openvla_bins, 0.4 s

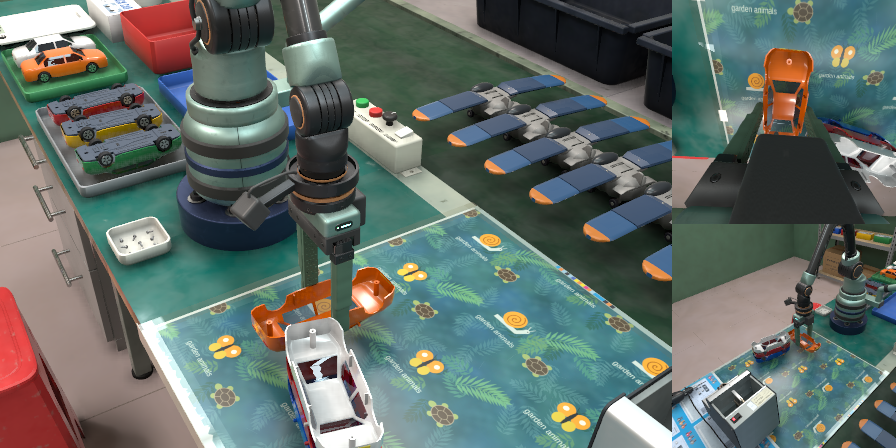R -12 85 789, 0 82 58, 49 50 -71, 57. Camera 581, -1 -82 -58

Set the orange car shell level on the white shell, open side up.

128 92 94 127 198 177 151
